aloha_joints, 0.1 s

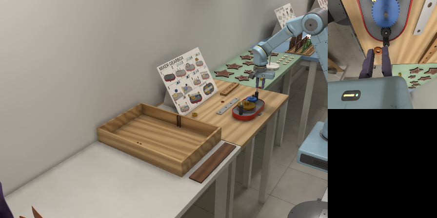R joints -10 22 -20 113 -5 55 51, 500 -45 978, 0 0 -100, 99 16 0, 18. Torso joints 489. Base. Camera -121 1568 1702, 56 -70 -46, -79 -61 -4
[-0.170, 0.383, -0.342, 1.966, -0.085, 0.957, 0.889, 0.25, 0.489, 0.000, 0.000, 0.000]

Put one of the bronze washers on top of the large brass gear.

[-0.286, 0.398, -0.342, 1.941, -0.078, 0.971, 1.061, 0.12, 0.489, 0.000, 0.000, 0.000]
